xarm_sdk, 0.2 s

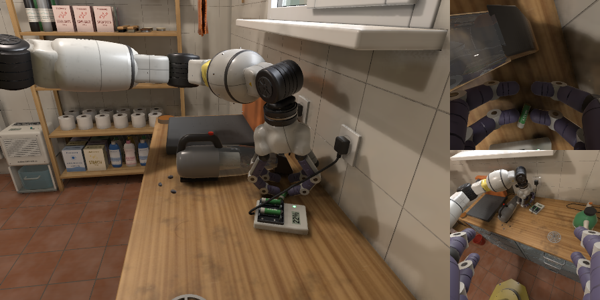R 530 66 470, 16 76 -63, 92 -34 -18, 202, tips 29 -117 235, 29 116 235, -29 116 235, -29 -116 235. L 715 730 8, 5 21 -98, 91 38 14, 20, tips 30 23 211, 29 -23 211, -29 -23 210, -29 23 210. Camera 977 36 476, -51 74 -43, 82 58 1
right.set_servo_cartesian([529.8, 66.5, 470.1, -164.0, -49.1, 57.3])
right.set_gripper_position(850)
right.move_thumb(29.5, -116.6, 234.6)
right.move_index(29.5, 116.4, 234.7)
right.move_middle(-29.5, 116.4, 234.7)
right.move_ring(-29.5, -116.4, 234.7)
left.set_servo_cartesian([715.5, 730.2, 8.0, 172.1, -10.0, 114.2])
left.set_gripper_position(86)
left.move_thumb(29.6, 23.0, 210.8)
left.move_index(29.5, -22.9, 210.7)
left.move_middle(-29.5, -22.8, 210.4)
left.move_ring(-29.5, 22.9, 210.3)

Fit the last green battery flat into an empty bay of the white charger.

right.set_servo_cartesian([529.6, 66.4, 470.1, -164.0, -49.1, 57.3])
right.move_ring(-29.5, -116.3, 234.7)
left.set_servo_cartesian([715.4, 730.5, 5.0, 171.9, -9.8, 114.2])
left.set_gripper_position(85)
left.move_thumb(29.6, 23.3, 210.7)
left.move_index(29.5, -22.6, 210.5)
left.move_middle(-29.5, -22.9, 210.3)
left.move_ring(-29.5, 22.9, 210.2)
